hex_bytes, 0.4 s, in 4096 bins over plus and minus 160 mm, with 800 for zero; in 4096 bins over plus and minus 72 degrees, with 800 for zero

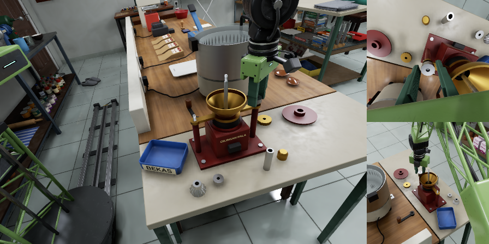R 162 316 455, 0 100 0, -69 0 -73, 36. Base. Camera 461, -8 62 78, 99 13 0

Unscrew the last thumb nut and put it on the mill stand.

8008008008017FFBECA65800800800
